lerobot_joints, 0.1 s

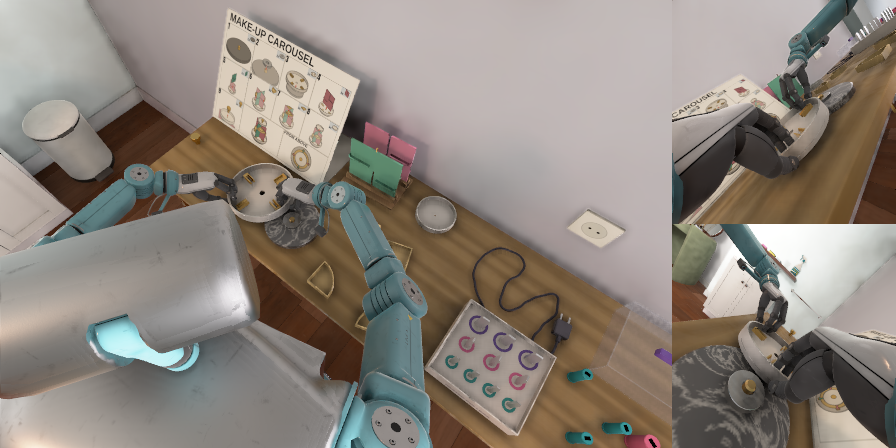R joints 56 -3 -61 51 91 -43 -60, 509 156 41, 3 38 -92, 14 91 38, 15, tips 16 31 124, 24 61 126, 6 61 125. L joints 7 48 -9 83 119 -51 -81, 462 320 28, 26 -44 -86, -58 64 -51, 15, tips 15 -32 124, 24 -61 126, 7 -62 125. Torso joints 318. Base. Camera 66 -178 923, 44 19 -88, 41 -91 1
{"right_j1.pos": 56.2, "right_j2.pos": -3.1, "right_j3.pos": -61.2, "right_j4.pos": 50.7, "right_j5.pos": 90.8, "right_j6.pos": -42.7, "right_j7.pos": -60.4, "right_grip.pos": 15, "right_thumb_x.pos": 15.6, "right_thumb_y.pos": 31.2, "right_thumb_z.pos": 124.2, "right_index_x.pos": 23.8, "right_index_y.pos": 61.0, "right_index_z.pos": 125.7, "right_middle_x.pos": 6.0, "right_middle_y.pos": 61.1, "right_middle_z.pos": 125.5, "left_j1.pos": 7.2, "left_j2.pos": 48.4, "left_j3.pos": -9.1, "left_j4.pos": 82.7, "left_j5.pos": 119.4, "left_j6.pos": -51.1, "left_j7.pos": -81.2, "left_grip.pos": 16, "left_thumb_x.pos": 15.1, "left_thumb_y.pos": -32.0, "left_thumb_z.pos": 124.4, "left_index_x.pos": 23.8, "left_index_y.pos": -61.4, "left_index_z.pos": 125.5, "left_middle_x.pos": 6.6, "left_middle_y.pos": -62.3, "left_middle_z.pos": 124.9, "t1.pos": 317.5, "forward.pos": 0.0, "left.pos": 0.0, "turn_left.pos": 0.0}

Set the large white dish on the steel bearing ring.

{"right_j1.pos": 56.8, "right_j2.pos": -2.6, "right_j3.pos": -63.0, "right_j4.pos": 50.9, "right_j5.pos": 92.5, "right_j6.pos": -41.7, "right_j7.pos": -60.2, "right_grip.pos": 7, "right_thumb_x.pos": 15.6, "right_thumb_y.pos": 35.2, "right_thumb_z.pos": 124.2, "right_index_x.pos": 23.8, "right_index_y.pos": 55.0, "right_index_z.pos": 125.7, "right_middle_x.pos": 6.0, "right_middle_y.pos": 56.1, "right_middle_z.pos": 125.5, "left_j1.pos": 7.6, "left_j2.pos": 48.3, "left_j3.pos": -9.2, "left_j4.pos": 82.1, "left_j5.pos": 119.5, "left_j6.pos": -51.8, "left_j7.pos": -81.6, "left_grip.pos": 8, "left_thumb_x.pos": 15.2, "left_thumb_y.pos": -36.0, "left_thumb_z.pos": 124.4, "left_index_x.pos": 23.8, "left_index_y.pos": -55.4, "left_index_z.pos": 125.5, "left_middle_x.pos": 6.6, "left_middle_y.pos": -58.3, "left_middle_z.pos": 124.9, "t1.pos": 317.8, "forward.pos": 0.0, "left.pos": -0.1, "turn_left.pos": 0.0}
